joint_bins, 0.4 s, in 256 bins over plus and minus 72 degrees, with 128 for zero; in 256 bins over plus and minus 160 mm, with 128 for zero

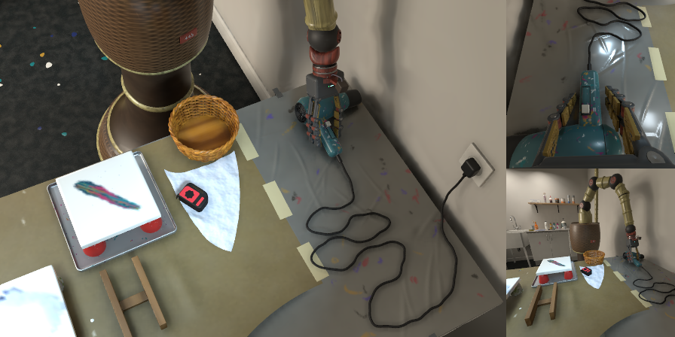R joints -21 35 52 75 80 -24 129, 654 123 33, 47 -24 -85, -25 -96 14, 63. Torso joints 317. Base. Camera 1131 -662 1370, -34 36 -87, 66 75 5

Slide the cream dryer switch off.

128 125 123 134 135 128 122 121 128 128 128 128
